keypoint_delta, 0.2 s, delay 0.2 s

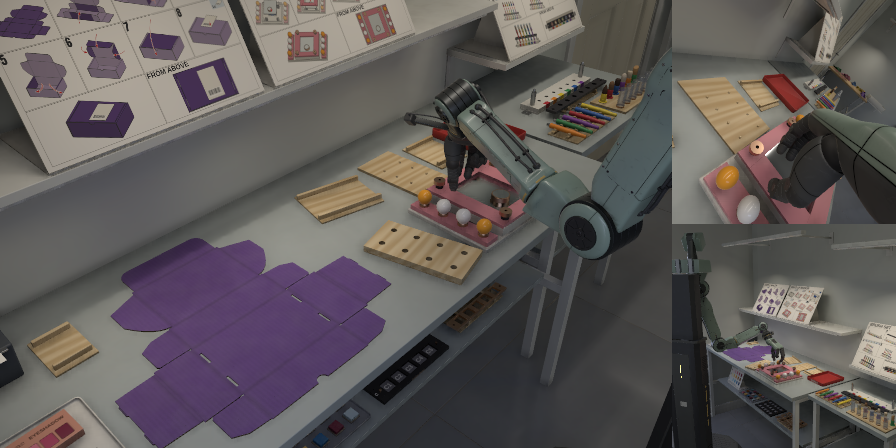R 256 732 1240, 0 100 0, 46 0 89, 41, tips 20 26 148, 31 86 150, 8 86 149, -13 49 79. Base. Camera 1623, -1 57 82, 100 2 0

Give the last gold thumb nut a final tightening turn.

R547501449516500491482500511t500500500i500500500m500500500r500500500 B500500500
